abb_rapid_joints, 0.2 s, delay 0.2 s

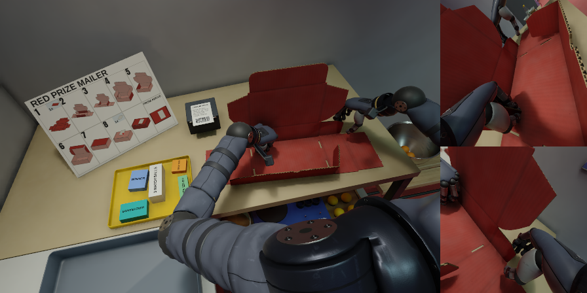R joints 12 24 -16 105 29 -64 12, 549 -183 53, 10 18 -98, 97 21 14, 36, tips 15 21 124, 21 73 125, 4 72 125, -13 73 121, -28 75 110. L joints 41 33 -57 87 59 -47 -32, 571 92 18, 23 2 -97, -38 92 -7, 0, tips 14 -35 123, 20 -48 125, 4 -48 124, -13 -47 121, -26 -48 109. Torso joints 730. Base. Camera 7 307 739, 66 -8 -75, -26 -96 -13
T_ROB_R: MoveAbsJ [12.4,24.3,-15.7,105.4,28.8,-63.6,11.9], vmax, fine, tool0;
T_ROB_R: g_MoveTo 35.9;
T_ROB_R: Set_thumb [14.9,21.4,124.2];
T_ROB_R: Set_index [20.9,72.5,125.1];
T_ROB_R: Set_middle [4.2,72.1,125.0];
T_ROB_R: Set_ring [-12.7,73.0,121.3];
T_ROB_R: Set_little [-27.6,74.6,109.6];
T_ROB_L: MoveAbsJ [40.7,32.6,-56.9,87.3,59.4,-47.4,-32.4], vmax, fine, tool0;
T_ROB_L: g_MoveTo 0.0;
T_ROB_L: Set_thumb [14.2,-34.7,123.4];
T_ROB_L: Set_index [20.5,-47.8,124.8];
T_ROB_L: Set_middle [4.4,-48.4,124.0];
T_ROB_L: Set_ring [-12.7,-46.8,121.1];
T_ROB_L: Set_little [-25.8,-47.8,108.9];
Set_torso [730.2];
Set_base [0.0,0.0,0.0];

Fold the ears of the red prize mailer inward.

T_ROB_R: MoveAbsJ [10.1,24.8,-16.9,108.9,27.0,-63.5,12.0], vmax, fine, tool0;
T_ROB_R: g_MoveTo 32.3;
T_ROB_R: Set_thumb [14.9,23.9,124.2];
T_ROB_R: Set_index [20.9,71.6,125.1];
T_ROB_R: Set_middle [4.3,70.6,124.9];
T_ROB_R: Set_ring [-12.7,69.0,121.3];
T_ROB_R: Set_little [-27.6,71.1,109.6];
T_ROB_L: MoveAbsJ [40.5,31.9,-57.4,84.5,60.9,-46.7,-34.7], vmax, fine, tool0;
T_ROB_L: Set_thumb [16.6,-45.1,120.7];
T_ROB_L: Set_index [20.1,-40.5,122.0];
T_ROB_L: Set_middle [4.5,-47.6,123.6];
T_ROB_L: Set_ring [-12.0,-45.1,120.9];
T_ROB_L: Set_little [-27.8,-48.6,109.2];
Set_torso [729.3];
